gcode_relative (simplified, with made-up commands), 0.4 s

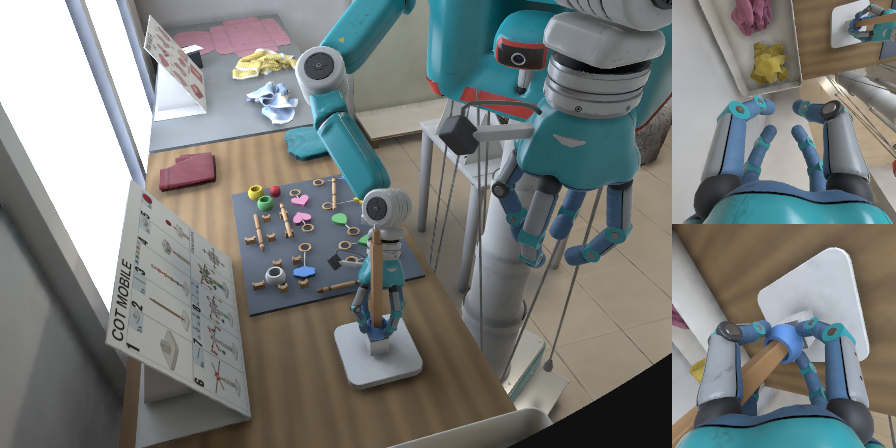R 498 -17 78, 45 26 -85, -87 32 -37, 40, tips 0 -28 123, 26 0 123, 0 26 123, -27 0 123. L 604 256 495, 0 0 -100, 0 -100 0, 30, tips 0 22 123, 22 0 123, 0 -22 123, -22 0 123. Base. Camera 946 348 771, -55 -56 -62, -68 73 -6

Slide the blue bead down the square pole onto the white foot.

T1 G91 G1 X0.0 Y0.0 Z0.0 A0.0 B0.0 C0.0 S25.6
T1 M100 (thumb) 0.0 -1.2 0.6
T1 M100 (index) 1.5 0.0 0.3
T1 M100 (middle) 0.0 1.5 0.0
T1 M100 (ring) -2.8 0.0 1.0
T2 G91 G1 X0.0 Y0.0 Z0.0 A0.0 B0.0 C0.0 S30.2
